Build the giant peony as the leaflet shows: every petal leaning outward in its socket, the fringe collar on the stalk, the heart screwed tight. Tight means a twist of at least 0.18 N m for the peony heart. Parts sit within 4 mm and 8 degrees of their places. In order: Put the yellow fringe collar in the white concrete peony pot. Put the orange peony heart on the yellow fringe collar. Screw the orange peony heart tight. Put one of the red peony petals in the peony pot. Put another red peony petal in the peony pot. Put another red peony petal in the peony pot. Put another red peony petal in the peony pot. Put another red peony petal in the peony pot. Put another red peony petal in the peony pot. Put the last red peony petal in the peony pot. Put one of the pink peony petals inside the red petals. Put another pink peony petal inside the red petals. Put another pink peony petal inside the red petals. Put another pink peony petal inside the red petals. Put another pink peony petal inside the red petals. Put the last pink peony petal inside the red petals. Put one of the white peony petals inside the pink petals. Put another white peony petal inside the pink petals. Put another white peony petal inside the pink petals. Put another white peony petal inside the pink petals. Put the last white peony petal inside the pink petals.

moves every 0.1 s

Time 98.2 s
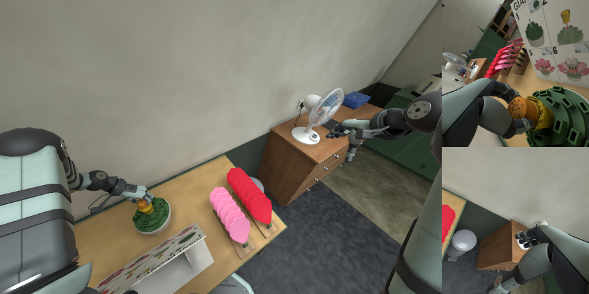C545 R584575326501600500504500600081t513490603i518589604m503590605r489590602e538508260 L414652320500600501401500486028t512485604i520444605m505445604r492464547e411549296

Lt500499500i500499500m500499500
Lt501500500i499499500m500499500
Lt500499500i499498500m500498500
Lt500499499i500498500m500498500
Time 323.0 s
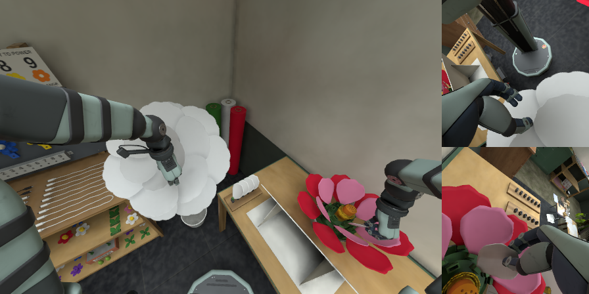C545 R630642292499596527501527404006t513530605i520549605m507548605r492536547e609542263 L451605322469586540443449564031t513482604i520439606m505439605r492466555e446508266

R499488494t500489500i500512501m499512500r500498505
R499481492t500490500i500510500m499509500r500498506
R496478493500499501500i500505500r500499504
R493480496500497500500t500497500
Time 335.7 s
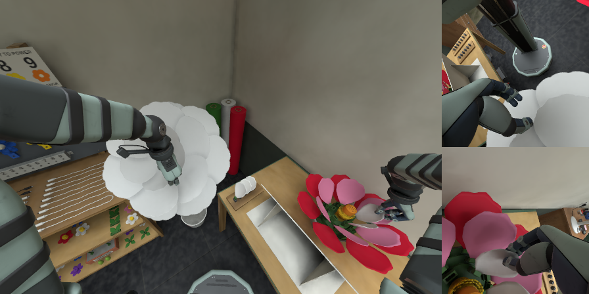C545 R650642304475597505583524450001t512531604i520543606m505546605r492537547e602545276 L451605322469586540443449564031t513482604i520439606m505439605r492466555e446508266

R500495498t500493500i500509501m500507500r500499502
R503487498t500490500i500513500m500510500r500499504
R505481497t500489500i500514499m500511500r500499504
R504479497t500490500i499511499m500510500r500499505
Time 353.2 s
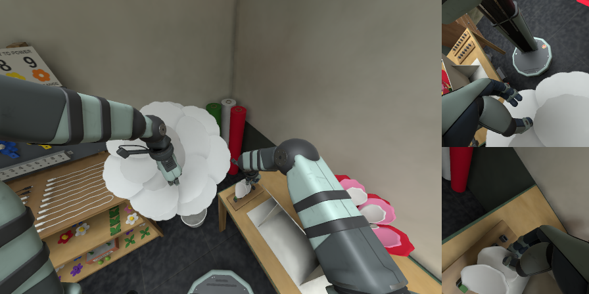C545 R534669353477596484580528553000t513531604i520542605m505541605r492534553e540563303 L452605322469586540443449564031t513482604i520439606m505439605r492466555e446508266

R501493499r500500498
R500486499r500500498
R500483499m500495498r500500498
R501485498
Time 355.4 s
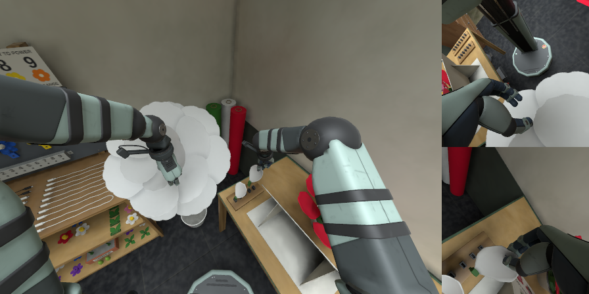C545 R546645358478596481577529556000t513532604i520542605m506541605r491536547e548546299 L452605322469586540443449564031t513482604i520439606m505439605r492466555e446508266

R536467500495485499500
R543464497494482500500
R548462495494481500500
R551462491495479501500
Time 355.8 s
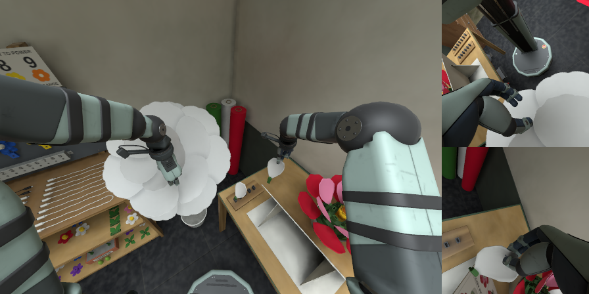C545 R567627357486593467558535574000t513532604i520542605m506541605r491536547e557536294 L451605322469586540443449564031t513482604i520439606m505439605r492466555e446508266

R551464487495477502500
R551469484495475502500
R551474481496473503500
R549481477498470504500
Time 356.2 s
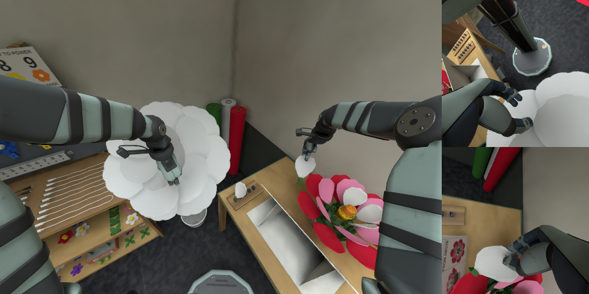C545 R587616351496591458529541586000t513532604i520542605m506541605r491536547e570528285 L451605322469586540443449564031t513482604i520439606m505439605r492466555e446508266

R549488474500468505500
R545497472502467505500
R541505471504466505500
R532511474505469504500
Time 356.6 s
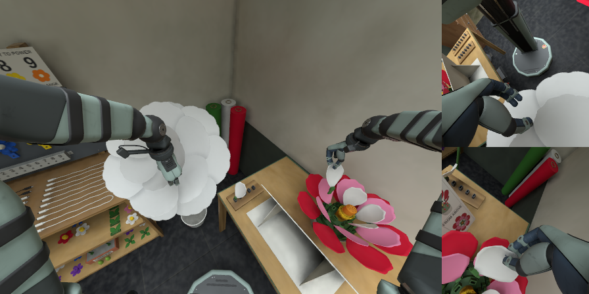C545 R610615338511592463475538589000t513532604i520542605m506541605r491536547e585527276 L451605322469586540443449564031t513482604i520439606m505439605r492466555e446508266

R524514479506474504500
R516513484506479503500t499510497i499497499m499494497r500501499
R511511488505485502500
R508517489503491501500
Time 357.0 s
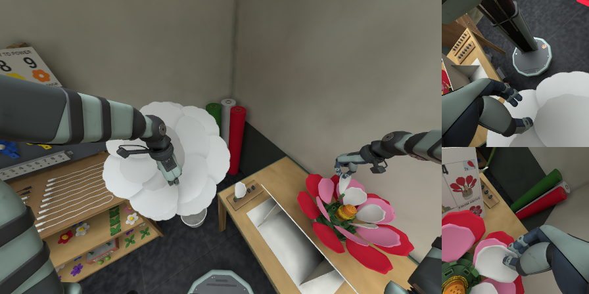C545 R618621332516595475449530581000t513532604i520543605m505541605r491537547e594530271 L451605322469586540443449564031t513482604i520439606m505439605r492466555e446508266

R507526489501495501500
R505526490
R504521493
R501511495
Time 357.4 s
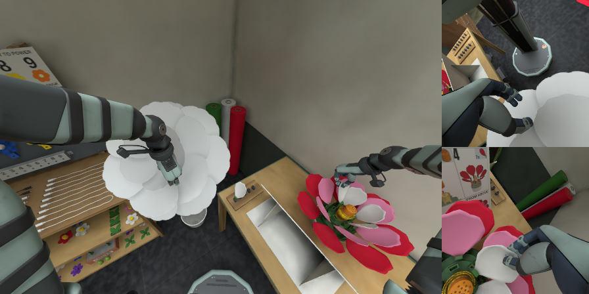C545 R620632328516596475446529579000t513532604i520543605m505541605r491537546e598536273 L451605322469586540443449564031t513482604i520439606m505439605r492466555e445508266

hold
hold
hold
R499499499
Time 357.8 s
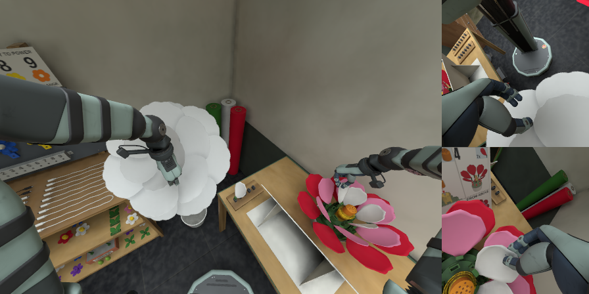C545 R620632328516596476446529579000t513532604i520543605m505541605r491537546e598536273 L451605322469586540443449564031t513482604i520439606m505439605r492466555e446508266

hold
R499500500
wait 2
R498498499
hold
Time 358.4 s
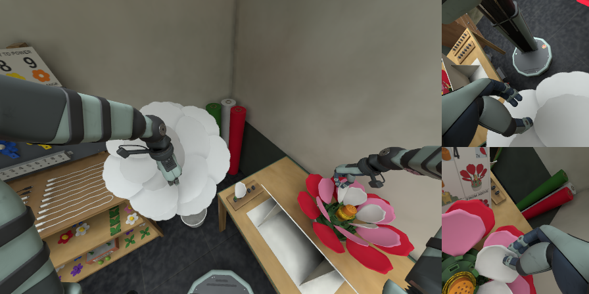C545 R620632329516596475446529579000t513532604i520543605m505541605r491537546e598536273 L451605322469586540443449564031t513482604i520439606m505439605r492466555e446508266

hold
R499501498503496501500
R499503496506492502500
R500504496505493502500
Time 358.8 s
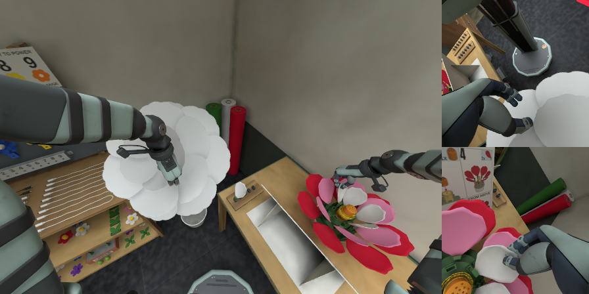C545 R620633328516597482440524576000t513532604i520543605m505541605r491537546e600537272 L451605322469586540443449564031t513482604i520439606m505439605r492466555e446508266

R500504497503495502500
R499503498502498501500
R498500499
hold
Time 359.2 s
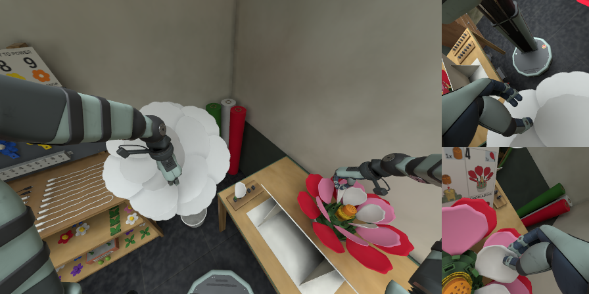C545 R620635328515598484438522575000t513532604i520543605m505541605r491537546e601538271 L451605322469586540443449564031t513482604i520439606m505439605r492466555e445508266

hold
hold
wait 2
R498499498
Re502502498
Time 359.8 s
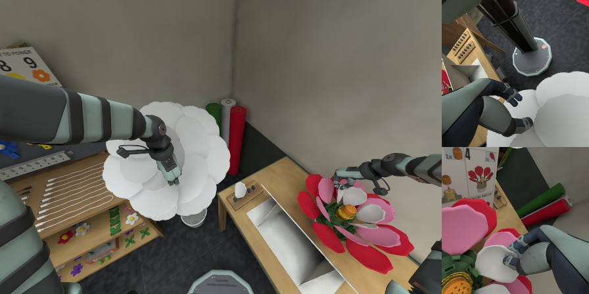C545 R620635328515598484438522575000t513532604i520543605m505541605r491537546e601538271 L451605322469586540443449564031t513482604i520439606m505439605r492466555e445508266

hold
hold
R499498499
hold
R500499499500499500500
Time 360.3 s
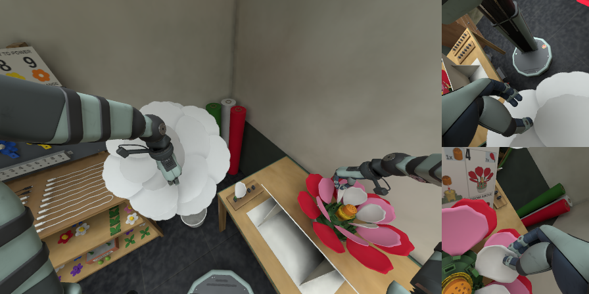C545 R620634328515598484438522575000t513532604i520543605m505541605r491537546e602538270 L451605322469586540443449564031t513482604i520439606m505439605r492466555e446508266

R500501499
R499505499
R499510499
R499515499
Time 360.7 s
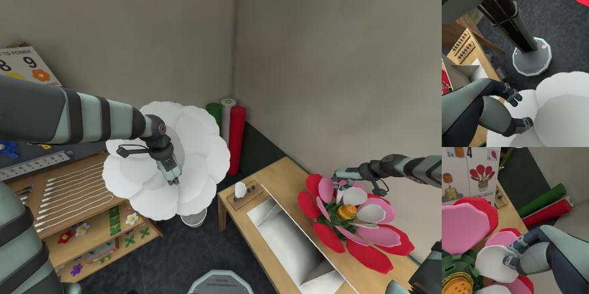C545 R620637328515598484437522575000t513532604i520543605m505541605r491537546e602540271 L451605322469586540443449564031t513482604i520439606m505439605r492466555e446508266

R499514499
R499509499t498509497
hold
R498500498
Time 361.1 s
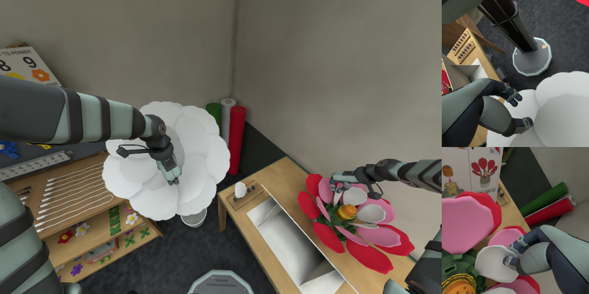C545 R620642328515598484437522575000t513532604i520543605m505541605r491537546e603543272 L451605322469586540443449564031t513482604i520439606m505439605r492466555e445508266

hold
R499499499
hold
Rt499505498i500499499m500497498
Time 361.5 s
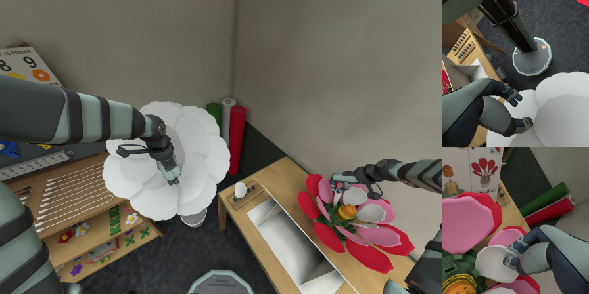C545 R620642328515598484437522575000t513532604i520543605m505541605r491537546e603543273 L451605322469586540443449564031t513482604i520439606m505439605r492466555e446508266

R499498499t500500499i500501500m500499500
Rt500499500m500501500
hold
Rt500499500i500501500m500501500
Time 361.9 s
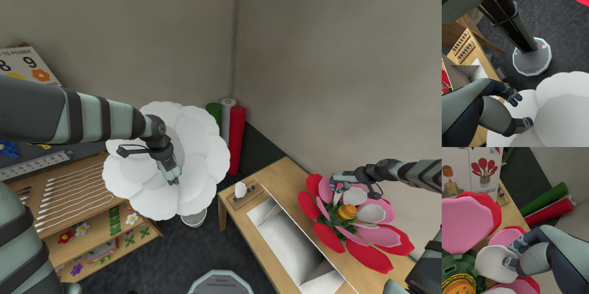C545 R620642328515598484437522575000t513530604i520544605m505543606r491537546e603543273 L451605322469586540443449564031t513482604i520439606m505439605r492466555e446508266

Ri500502500m500502500
R498498499t500495500i500505500m500506500
R498496500t500492500i500510500m500512499r500499504
R497492501t500489500i500512500m500514499r501497505
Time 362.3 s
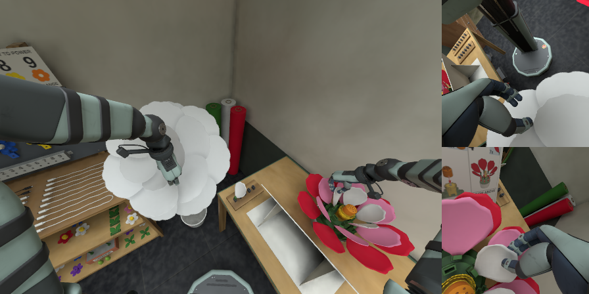C545 R620641328515598484437522575006t513528604i520547605m505546606r491537546e603542272 L451605322469586540443449564031t513482604i520439606m505439605r492466555e445508266

R496485504t500489500i500512500m500513500r500499505
R493480506i500508500r500499505
R490479506500501500500t500497500r500499504
R484485506500504500500
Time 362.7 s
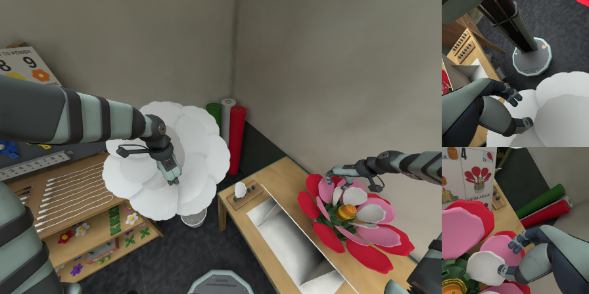C545 R617634331515598484438522575032t513517604i520560605m505561605r491534554e600538272 L451605322469586540443449564031t513482604i520439606m505439605r492466555e445508266

R477493507500509500500t500501500
R468501508499514500500r500500501
R458505509499519500500
R450506511499524499500
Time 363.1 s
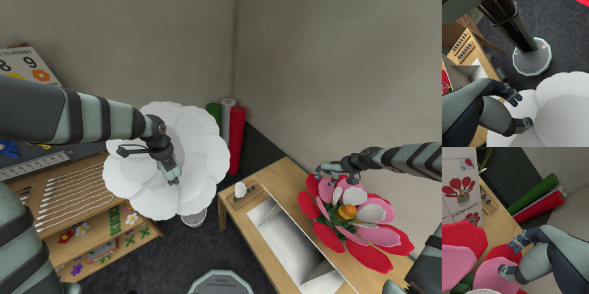C545 R604634335511597480455523586031t513517604i520561605m505561605r491533555e594533274 L451605322469586540443449564031t513482604i520439606m505439605r492466555e445508266

R445507512499529499500
R442508512499532500500
R442509512498534500500
R445510511498535500500
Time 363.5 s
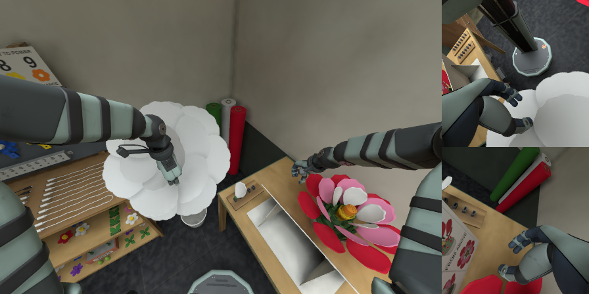C545 R579637340501597475499525597031t513517604i520561605m505561605r491534555e580530283 L451605322469586540443449564031t513482604i520439606m505439605r492466555e446508266

R447511511499535500500
R449512511499535501500
R451514510499535501500
R452518510499533501500
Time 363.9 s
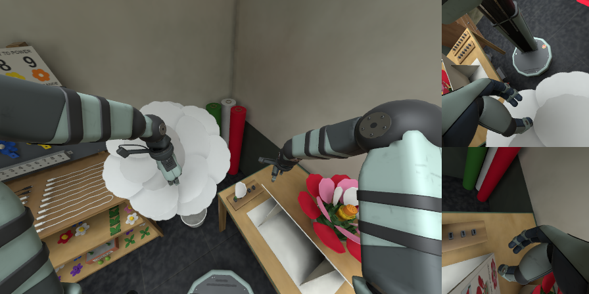C545 R556643346488596476548527584031t513517604i520561605m505561605r491534555e561535293 L452605322469586540443449564031t513482604i520439606m505439605r492466555e446507266

R452521510500528500500
R456522509500523500500
R463521507500519501500
R472518505500514501500
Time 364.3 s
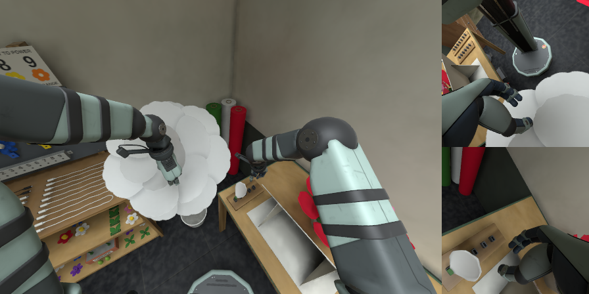C545 R538652350480596481573528563031t513517604i520561605m505561605r491534555e545547300 L452605322469586540443449564031t513482604i520439606m505439605r492466555e446507265

R483513503500509500500
R491508501500505500500
hold
R500500499
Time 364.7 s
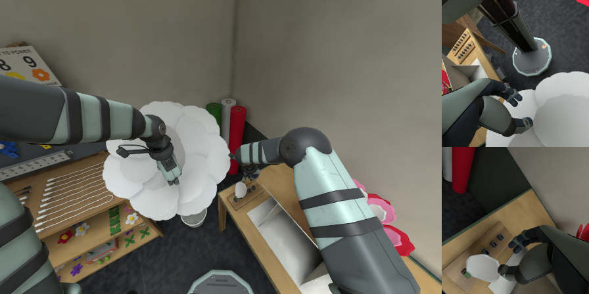C545 R531657351477596483580528553031t513517604i520561605m505561605r491534555e540553301 L452605322469586540443449564031t513482604i520439606m505439605r492466555e446507265

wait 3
R501499499
R502499499
R502499499
hold
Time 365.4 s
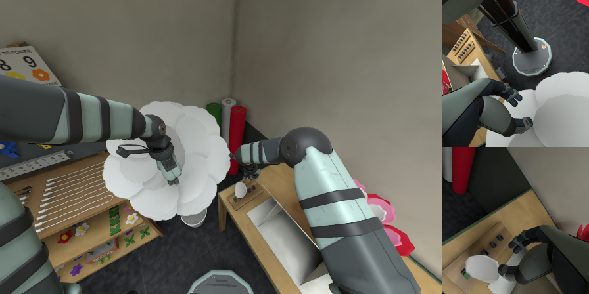C545 R531657351477596483580528553031t513517604i520561605m505561605r491534555e540553301 L452605322469586540443449564031t513482604i520439606m505439605r492466555e446507265

R501499499
hold
R500500499t500501500i500499500m500498500
R498507497501501501500t500504500i500496500m500495500
R495514494m500495500
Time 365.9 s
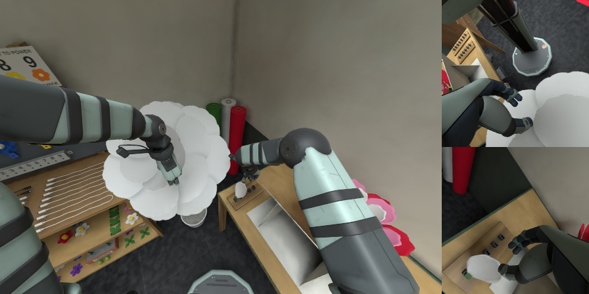C545 R531659351477596484580528553029t513518604i520560605m505559605r491534555e540554301 L452605322469586540443449564031t513482604i520439606m505439605r492466555e446507265

R494518493t500504500i500496500m500495500
R493520494t500503500i500495500m500495500
R494518494t500503500m500495500
R496513495t500503500i500495500m500495500
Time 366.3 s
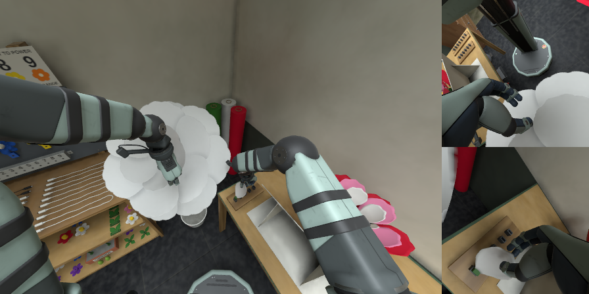C545 R528668349476596484580528553018t513523604i520554605m505552605r491534555e538560303 L452605322469586540443449564031t513482604i520439606m505439605r492466555e446507265

R498506497t499503500i500495500m500495500
Rt499503500i500495500m500495500
Rt500504500i500495500m500495500
R501500499t500504500i500495500m500494500
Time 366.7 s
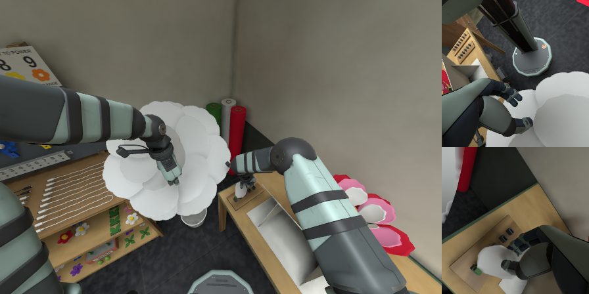C545 R527669349476596484580528553008t513527604i520548605m505546606r491534555e538561303 L452605322469586540443449564031t513482604i520439606m505439605r492466555e446507265

Rt500504500i500495500m500495500
Rt500504501i500495500
Rt500504501i500496500
Rt500505500
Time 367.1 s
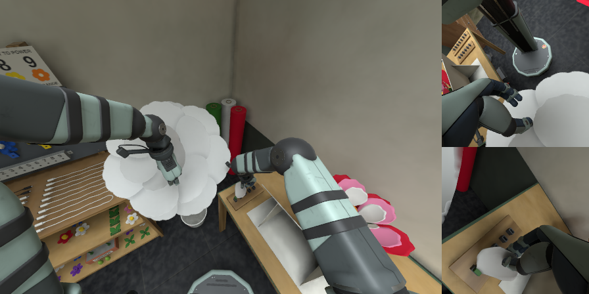C545 R528669349476596484580528553000t513530605i520543606m505543606r491534555e538562303 L452605322469586540443449564031t513482604i520439606m505439605r492466555e446507265

Rt500503499m500497499
Rt500507497i499496498m499495497r500500499
Rt501511495i498494497m499493496r500500497
Rt501512495
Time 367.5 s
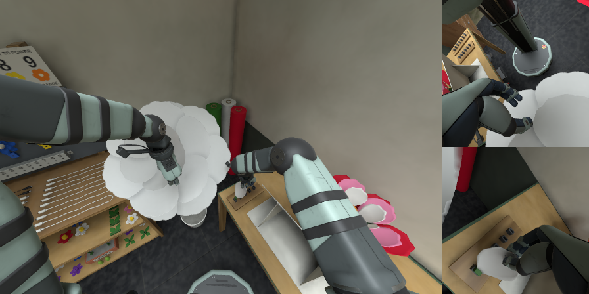C545 R527669349476596484580528553000t513532604i520542605m505541605r491534554e538562303 L452605322469586540443449564031t513482604i520439606m505439605r492466555e446507265

R500498499
R500492499t501511496r500500498
R500486499r500500498
R501483499r500500498
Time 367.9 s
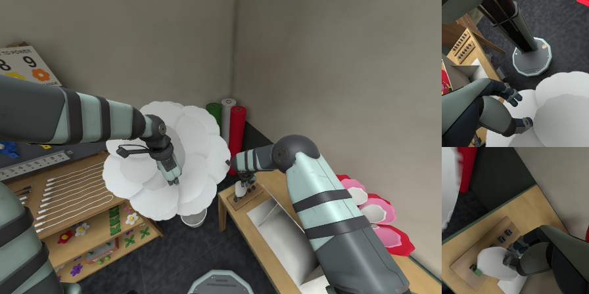C545 R527665349476596484580528553000t513532604i520542605m505541605r491534551e538559302 L452605322469586540443449564031t513482604i520439606m505439605r492466555e446507265

R501484498
R500491499r500501498
R500497499
hold
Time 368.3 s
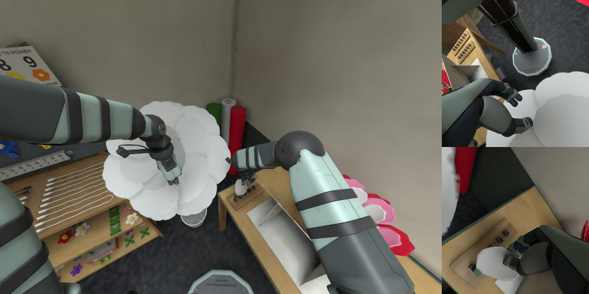C545 R527662349476596484580528553000t513532604i520542605m505541605r491534549e538556302 L452605322469586540443449564031t513482604i520439606m505439605r492466555e446507266

Rr500501498
R501498499
R507492502
R513483506
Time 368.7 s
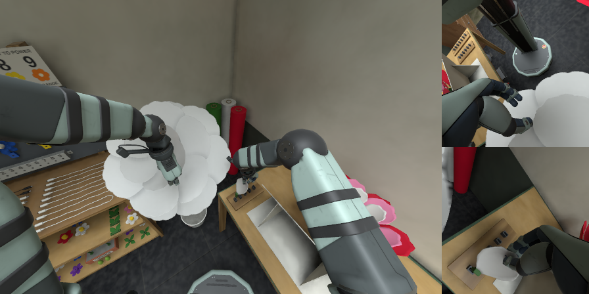C545 R529661349477596484580528553000t513532604i520542605m505541605r491535548e539555301 L452605322469586540443449564031t513482604i520439606m505439605r492466555e446507265

R516472509
R518463509500498500500
R520459506500491500500
R523457503500483500500
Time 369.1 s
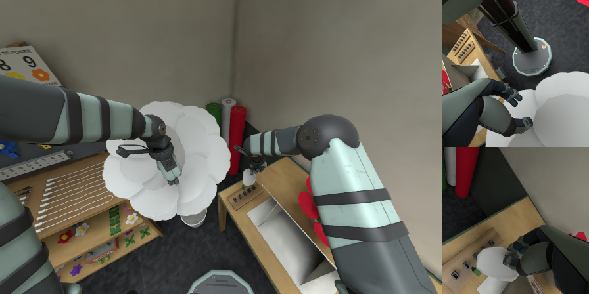C545 R538644353478596482575528560000t513532604i520542605m505541605r491535547e545544298 L452605322469586540443449564031t513482604i520439606m505439605r492466555e446507265

R526452500500475500500
R529449498500469501500
R531452496499466501500
R531457493499464500500e533475475
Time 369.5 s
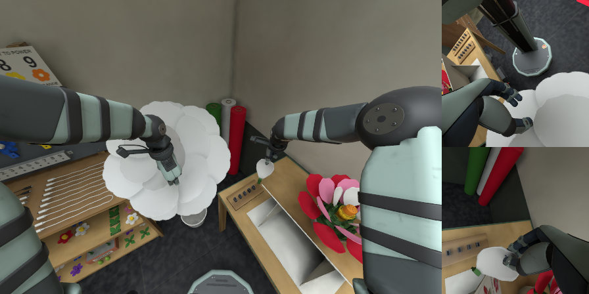C545 R551622353488596473538529588000t513532604i520542605m505541605r491535547e557527288 L451605322469586540443449564031t513482604i520439606m505439605r492466555e446507266

R531463490500463500500
R531468487500462500500
R532473483500462500500
R533478479500463500500
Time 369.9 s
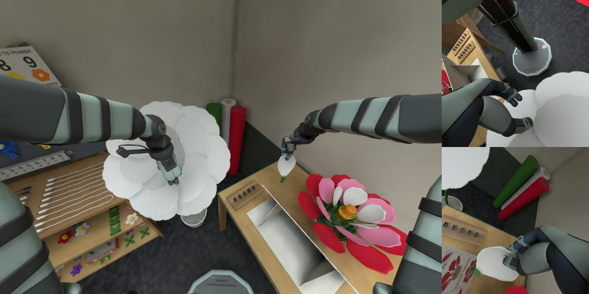C545 R565609346505596471484529594000t513532604i520542605m505541605r491535547e571519276 L451605322469586540443449564031t513482604i520439606m505439605r492466555e446507266

R534482476500463500500
R535486474500463500500
R536491470500463500500t500511496r500501499
R538495467500463500500
